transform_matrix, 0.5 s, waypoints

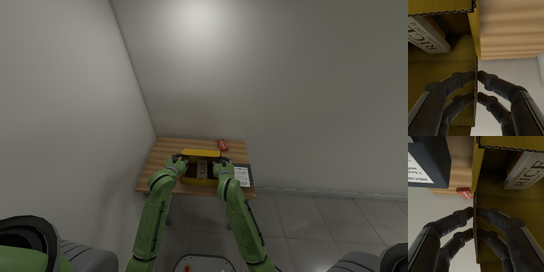R 537 -58 1011, 84 4 -54, -8 100 -5, 0, tips 18 -8 146, 18 6 147, -18 6 146, -18 -7 146. L 541 147 1012, 84 -9 -54, 13 99 4, 0, tips 19 7 146, 18 -7 146, -18 -7 146, -18 6 146. Base. Camera 114 5 1604, 72 4 -70, 6 -100 0
right matrix: -0.532 -0.079 0.843 0.537 -0.080 0.996 0.042 -0.058 -0.843 -0.045 -0.536 1.011; gripper: 0.000; thumb: 0.018 -0.008 0.146; index: 0.018 0.006 0.147; middle: -0.018 0.006 0.146; ring: -0.018 -0.007 0.146
left matrix: -0.530 0.128 0.838 0.541 0.099 0.991 -0.089 0.147 -0.842 0.036 -0.538 1.012; gripper: 0.000; thumb: 0.019 0.007 0.146; index: 0.018 -0.007 0.146; middle: -0.018 -0.007 0.146; ring: -0.018 0.006 0.146
base: 0.000 0.000 0.000

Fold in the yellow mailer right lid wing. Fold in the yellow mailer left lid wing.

right matrix: -0.487 0.084 0.869 0.533 0.059 0.996 -0.063 -0.051 -0.871 0.021 -0.490 1.006; thumb: 0.018 0.003 0.141; index: 0.018 -0.012 0.137; middle: -0.018 -0.010 0.138; ring: -0.018 0.008 0.138
left matrix: -0.498 -0.036 0.867 0.539 -0.044 0.999 0.016 0.138 -0.866 -0.030 -0.499 1.007; thumb: 0.019 -0.004 0.141; index: 0.018 0.008 0.139; middle: -0.018 0.008 0.138; ring: -0.018 -0.010 0.138
